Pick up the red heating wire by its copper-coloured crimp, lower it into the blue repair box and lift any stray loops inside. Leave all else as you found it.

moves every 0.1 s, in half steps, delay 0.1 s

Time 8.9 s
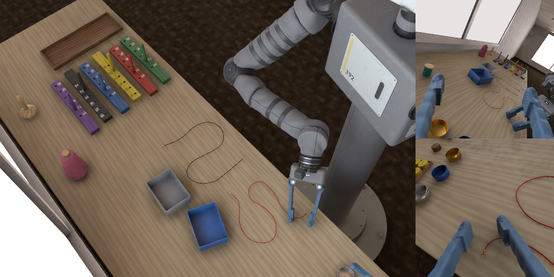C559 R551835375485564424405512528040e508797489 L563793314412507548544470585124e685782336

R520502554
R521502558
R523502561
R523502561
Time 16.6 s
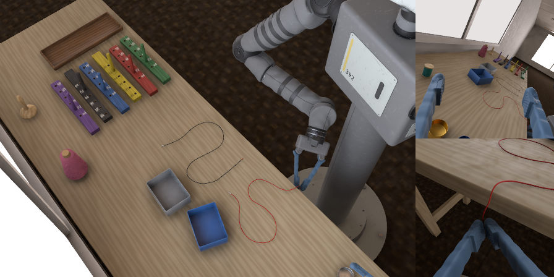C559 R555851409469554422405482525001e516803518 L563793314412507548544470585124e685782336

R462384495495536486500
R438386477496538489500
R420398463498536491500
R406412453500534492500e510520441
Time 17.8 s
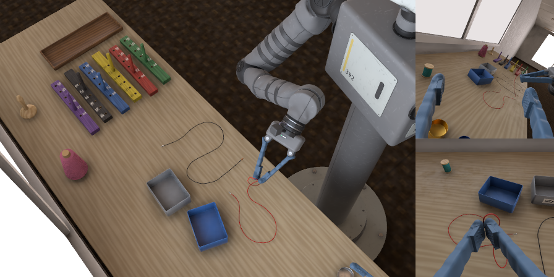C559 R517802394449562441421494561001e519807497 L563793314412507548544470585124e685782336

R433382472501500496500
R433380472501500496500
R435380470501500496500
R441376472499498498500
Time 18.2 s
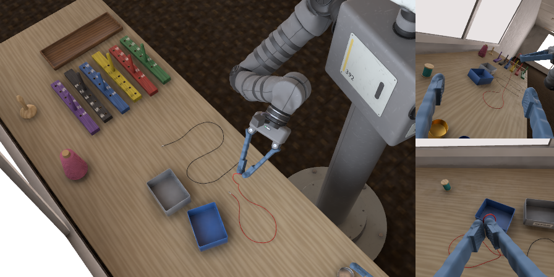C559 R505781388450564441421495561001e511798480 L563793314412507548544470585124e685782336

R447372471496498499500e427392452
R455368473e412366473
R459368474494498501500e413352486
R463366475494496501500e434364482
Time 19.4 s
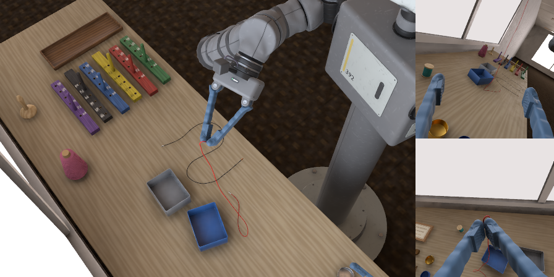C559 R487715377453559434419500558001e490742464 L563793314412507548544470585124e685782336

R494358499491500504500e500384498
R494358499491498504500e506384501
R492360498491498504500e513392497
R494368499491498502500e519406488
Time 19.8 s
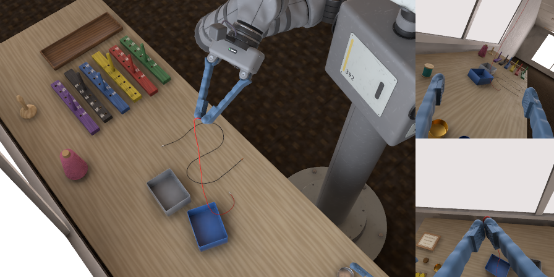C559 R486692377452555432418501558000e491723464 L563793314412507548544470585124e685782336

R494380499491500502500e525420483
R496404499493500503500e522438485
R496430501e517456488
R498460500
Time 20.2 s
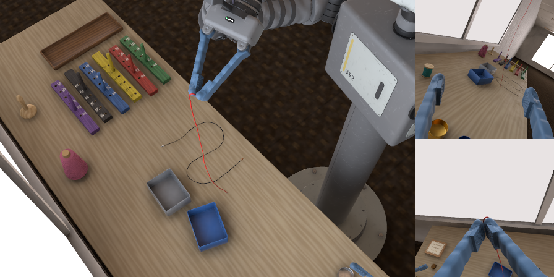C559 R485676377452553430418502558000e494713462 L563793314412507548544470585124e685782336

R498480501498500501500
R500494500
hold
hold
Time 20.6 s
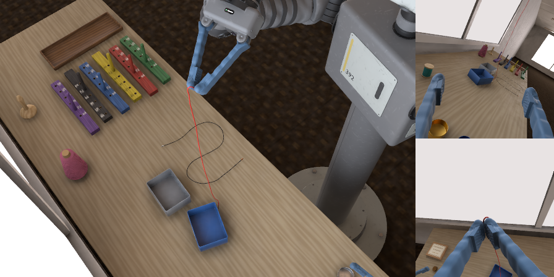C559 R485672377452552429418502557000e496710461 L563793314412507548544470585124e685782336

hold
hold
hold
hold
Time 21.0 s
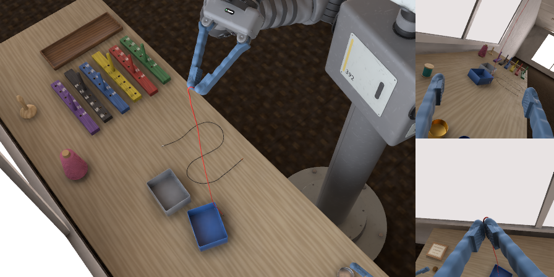C559 R485672377452552429418502557000e496710461 L563793314412507548544470585124e685782336

hold
hold
hold
hold
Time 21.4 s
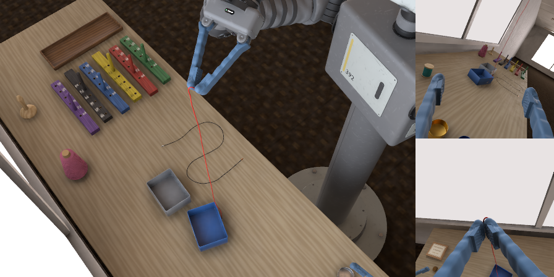C559 R485672377452552429418502557000e496710461 L563793314412507548544470585124e685782336

hold
hold
hold
hold
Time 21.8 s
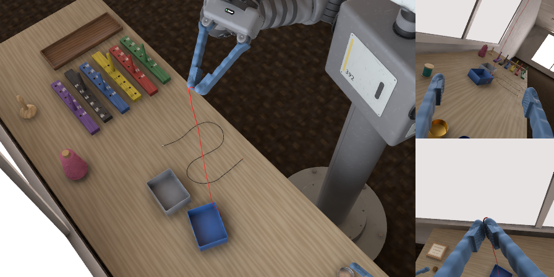C559 R485672377452552429418502557000e496710461 L563793314412507548544470585124e685782336

hold
hold
hold
hold
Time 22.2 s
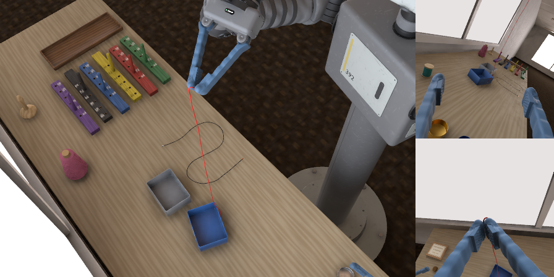C559 R485672377452552429418502557000e496710461 L563793314412507548544470585124e685782336

hold
hold
hold
hold
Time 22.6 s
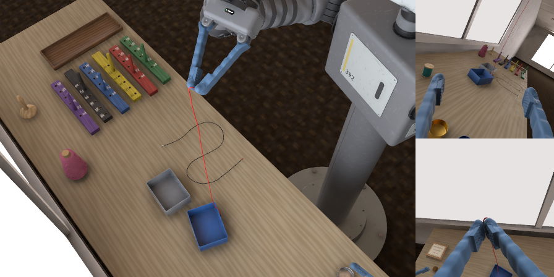C559 R485672377452552429418502557000e496710461 L563793314412507548544470585124e685782336

hold
hold
hold
hold
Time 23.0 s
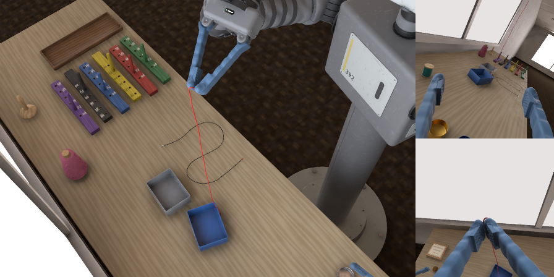C559 R485672377452552429418502557000e496710461 L563793314412507548544470585124e685782336

hold
R500472500
R500444500498502501500
R500420500495502503500
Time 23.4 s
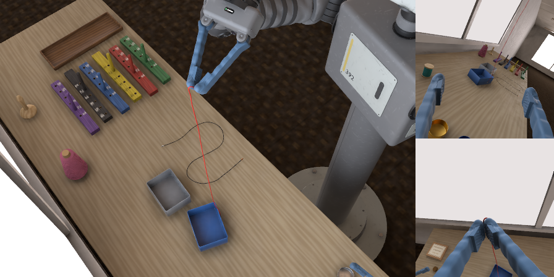C559 R485669377452552429418502558000e497707461 L563793314412507548544470585124e685782336

R500416500
R497434497495502503500
R496458493
R493492486
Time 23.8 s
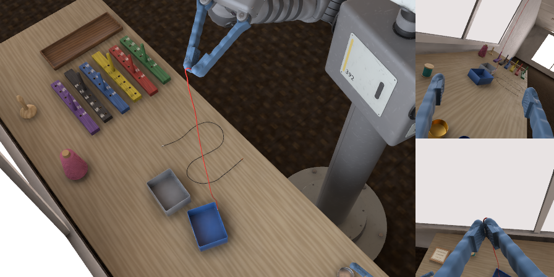C559 R484658376450550429419502558000e501698459 L563793314412507548544470585124e685782336

R488522481e498526483
R486562480502498499500e485552486
R486592480505498497500e475574492
R489614485507498496500e469584503
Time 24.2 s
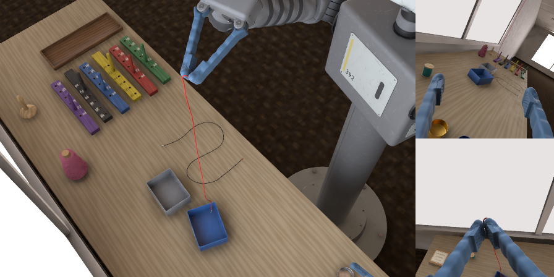C559 R483665373451550429419502558000e499705457 L563793314412507548544470585124e685782336

R494620492507498496500e467588509
R497620497507496496500e470586514
R500616498507496496500e474582514
R500612500507496496500e480578516
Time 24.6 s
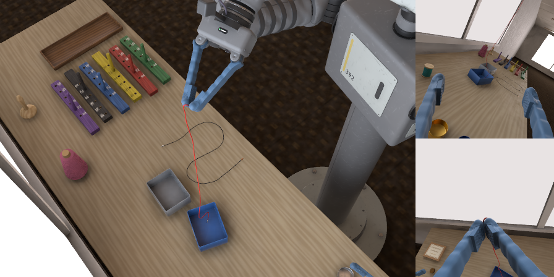C559 R482682372452553430418502557000e495716458 L563793314412507548544470585124e685782336

R500612500509498496500e484578515
R500612500509498496500e487578513
R500608500507498496500e490576514
R500588500505498495500e493564513
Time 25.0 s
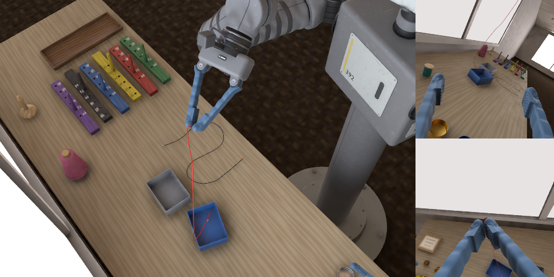C559 R482702372454557431417501556000e492733461 L563793314412507548544470585124e685782336

R500562500505498497500e496544509
R500534500e499524504
hold
hold
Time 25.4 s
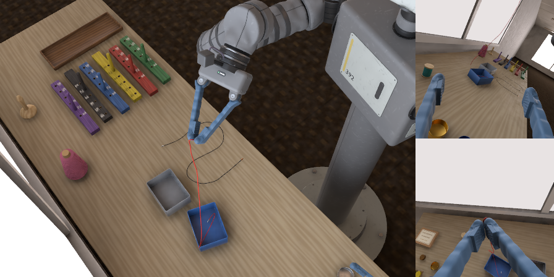C559 R482710372456559432417501555000e491739462 L563793314412507548544470585124e685782336

hold
hold
hold
hold
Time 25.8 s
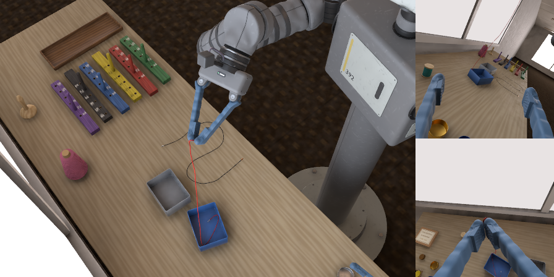C559 R482710372456559432417501555000e491739462 L563793314412507548544470585124e685782336

hold
hold
hold
hold
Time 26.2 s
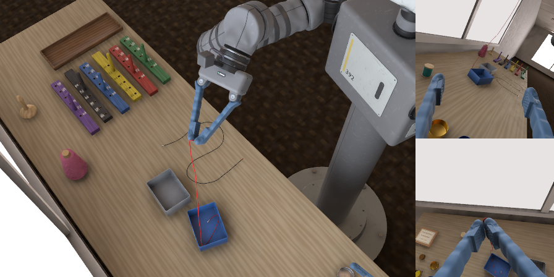C559 R482710372456559432417501555000e491739462 L563793314412507548544470585124e685782336

hold
R505516515500500498500
R509532533
R515558559503500497500
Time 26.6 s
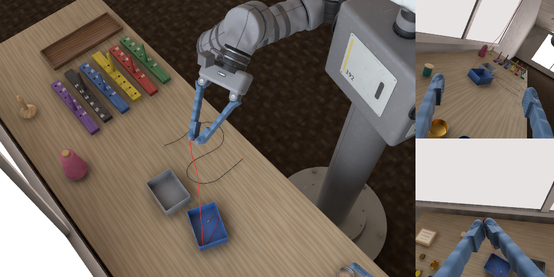C559 R482712374456559432417501555000e490740464 L563793314412507548544470585124e685782336

R519578574505498497500
R518598570507498496500e485564574
R513612550509500496500e495578556
R502616509510500494500e512586517
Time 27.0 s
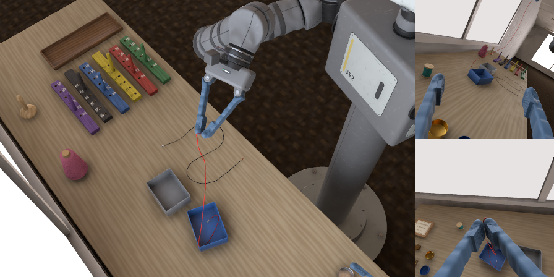C559 R485726385457561433416501555000e488751476 L563793314412507548544470585124e685782336

R493612470e526588486
R487606443507500496500e537588464
R483602434507502497500e541582456
R485586441505502497500
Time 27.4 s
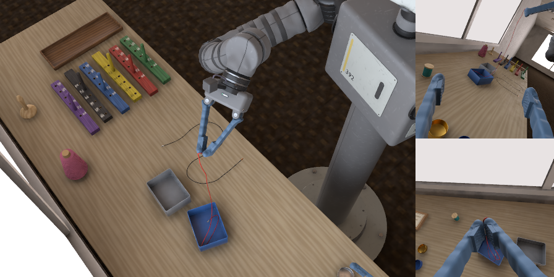C559 R483744378459565436416501555000e492764472 L563793314412507548544470585124e685782336

R488568454
R492540471
hold
R499506494
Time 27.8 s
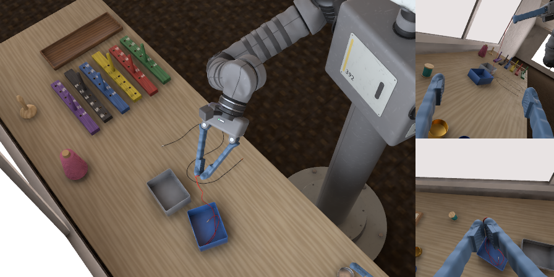C559 R482753372459566437417501556000e496771469 L563793314412507548544470585124e685782336

R500502498
hold
hold
hold
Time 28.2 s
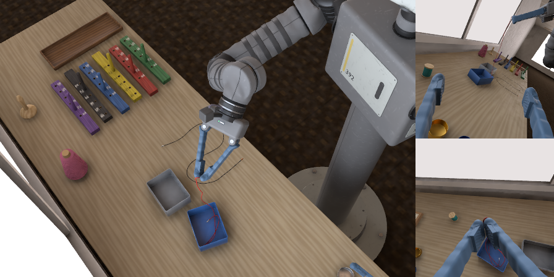C559 R482753372459566437417501556000e496771469 L563793314412507548544470585124e685782336

hold
hold
hold
hold
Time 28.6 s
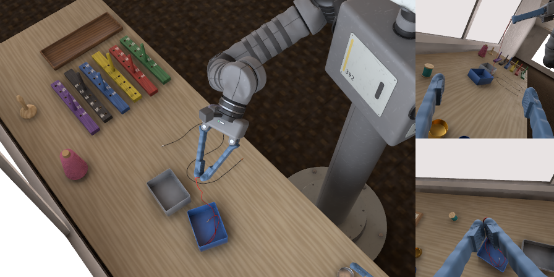C559 R482753372459566437417501556000e496771469 L563793314412507548544470585124e685782336

R499516487502500500500
R497534470502500499500
R496560446505500497500e526528469
R496580431505500497500e533534463
R499598436505500497500e535542473
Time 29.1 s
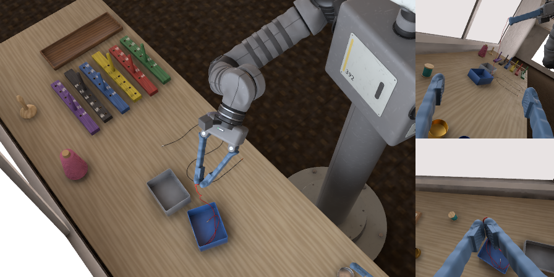C559 R481759367460568439417501556000e499774465 L563793314412507548544470585124e685782336

R498610456507502497500e530548493
R501612496507502496500e522554520
R501610529510502494500e517558541
R504606552510502494500
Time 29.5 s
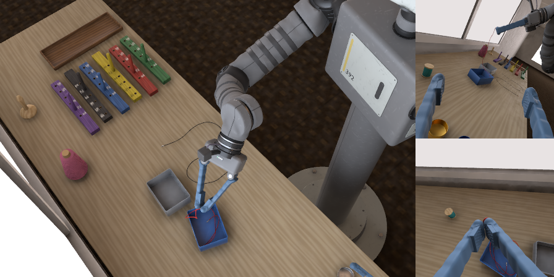C559 R481774360460571441417500556000e503780464 L563793314412507548544470585124e685782336

R504600561510502494500
R504586554510502494500
R504568544508500494500
R504542526
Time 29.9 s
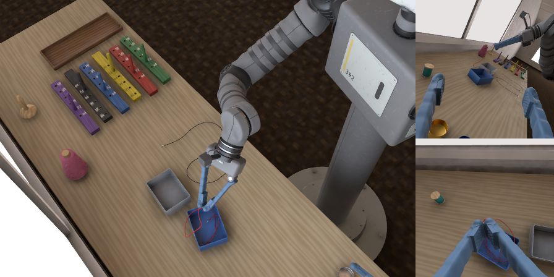C559 R481792370462575446418500557000e505790476 L563793314412507548544470585124e685782336

hold
hold
hold
hold
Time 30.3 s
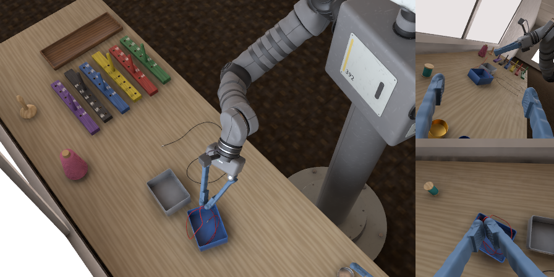C559 R482796372464576447418501557000e506791477 L563793314412507548544470585124e685782336

hold
hold
R506480499498500501500
R517458498495500503500e499494485
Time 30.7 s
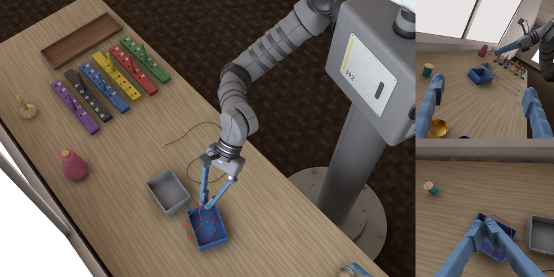C559 R482796372464576447418501557000e505791477 L563793314412507548544470585124e685782336

R534422496493500504500e496482472
R547398493492498506500e491470461
R556378490490498508500e485456451
R553380492490498508500e485450451
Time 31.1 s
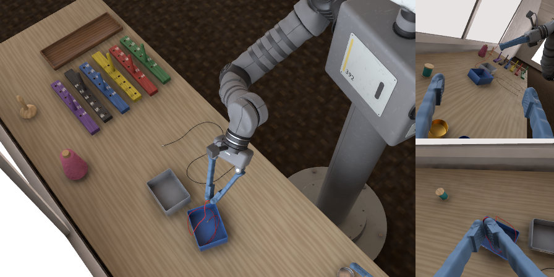C559 R487783372462573444418501557000e505789474 L563793314412507548544470585124e685782336

R539422499
R519480507500500500500
R494546515505500497500
R477590519508502494500e515544542
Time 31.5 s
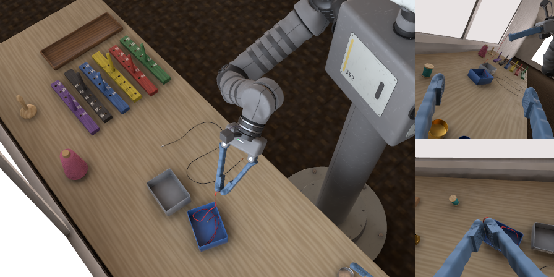C559 R493772371460570441417500556000e503783469 L563793314412507548544470585124e685782336

R464614522510502492500e520554554
R459622525510502492500e520552556
R453616526512502493500e516542555
R446612528512502493500e510532552
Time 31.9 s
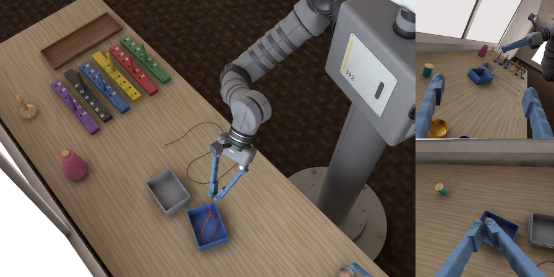C559 R487792376463576446418501557000e506792478 L563793314412507548544470585124e685782336

R439604531512502493500e507524547
R439598531512502493500e504518542
R446582528510502494500e504512534
R458564521507500496500e503508523
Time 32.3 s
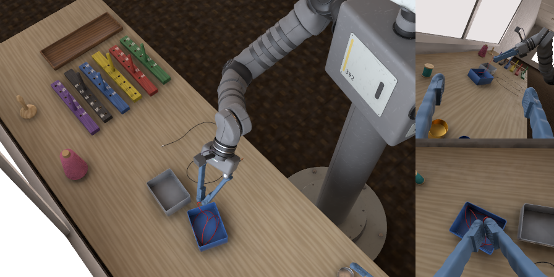C559 R477809380466581452419500558000e507795485 L563793314412507548544470585124e685782336

R474540512505500497500
hold
R495506503
hold
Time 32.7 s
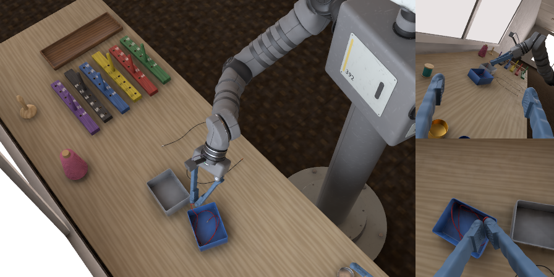C559 R474814382467582454419500558000e507796487 L563793314412507548544470585124e685782336

hold
hold
R508512492507500496500
R516528483515502489500
R527548471525502483500
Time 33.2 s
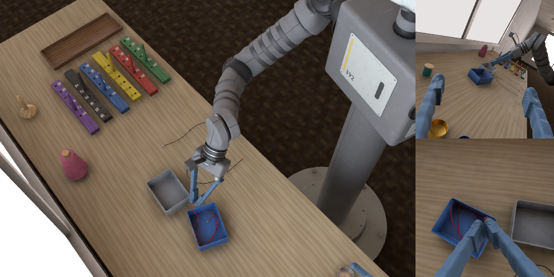C559 R474814382467583454419500558000e507795486 L563793314412507548544470585124e685782336

R533562467530502478500
R533566467530502478500
R525560471527502480500
R516556475523500483500
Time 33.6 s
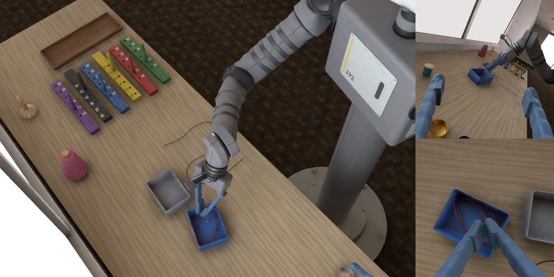C559 R479824376478593470419500559000e508792472 L563793314412507548544470585124e685782336

R510552476520500486500
R507550477517500488500
R507542481514500491500
R505528489
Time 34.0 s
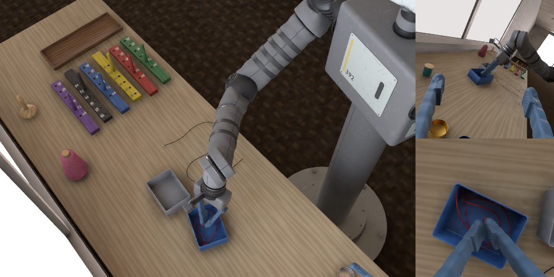C559 R481832373485597480419500559000e510789465 L563793314412507548544470585124e685782336

R501514494
hold
hold
hold
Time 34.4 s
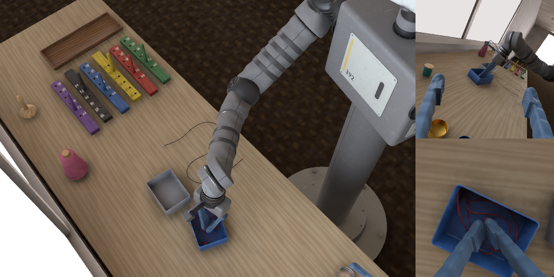C559 R481836371487598483419499559000e511788461 L563793314412507548544470585124e685782336

R500500500500500498522
hold
hold
hold
hold
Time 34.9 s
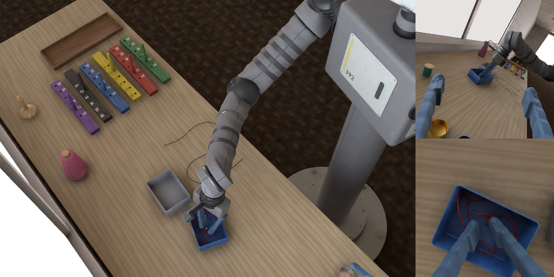C559 R481836371488598484419500559028e511788461 L563793314412507548544470585124e685782336

hold
R500492502
R501480502503500497500
R503464505507500496508e498484483
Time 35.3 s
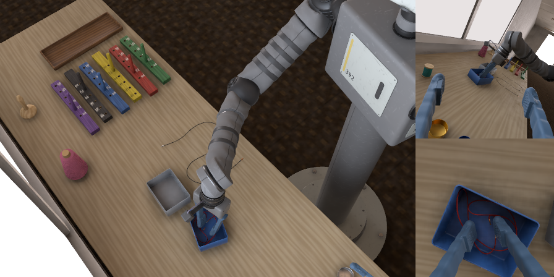C559 R482835371488598484419500559028e510788461 L563793314412507548544470585124e685782336

R505450505510500494500
R506438508510500494516
R508424510
R508414510498500501520
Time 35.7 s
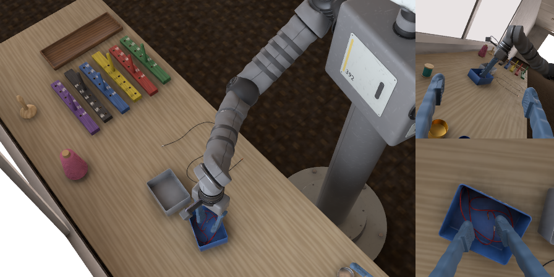C559 R482827372491599488419500559044e509783458 L563793314412507548544470585124e685782336

R509410512485500511500
R509412514473498520500
R510414519461498528500e489538573
R510418519456498531500e498548578
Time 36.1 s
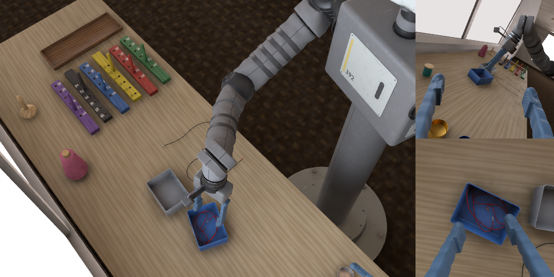C559 R484812374484596479419500559064e506784465 L563793314412507548544470585124e685782336

R510424517458498531500e506548571
R509438514463498526500
R508452510473498520500
R504470507483498512500
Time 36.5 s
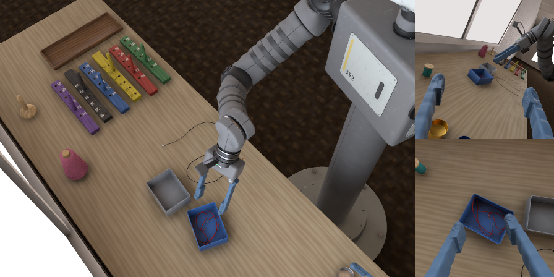C559 R485800377469585457419500558064e506791476 L563793314412507548544470585124e685782336

R501484502
hold
hold
hold
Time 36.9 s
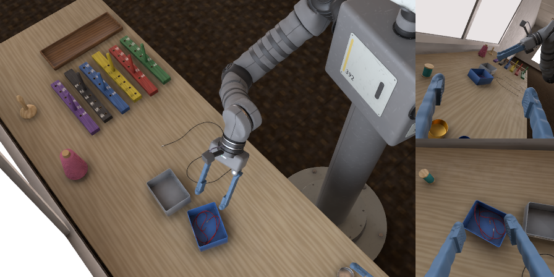C559 R486797378466581452418500558064e506792478 L563793314412507548544470585124e685782336

hold
hold
hold
hold
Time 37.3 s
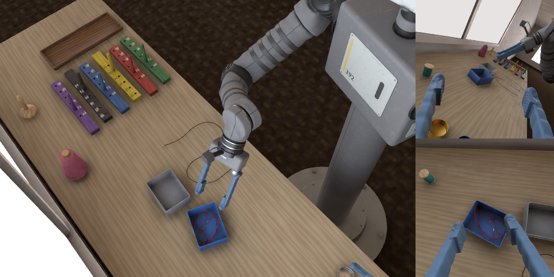C559 R486797378466581452418500557064e506792478 L563793314412507548544470585124e685782336

hold
hold
hold
hold
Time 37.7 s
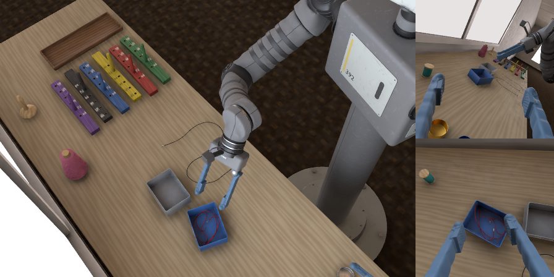C559 R486797378466581452418500557064e506792478 L563793314412507548544470585124e685782336

done
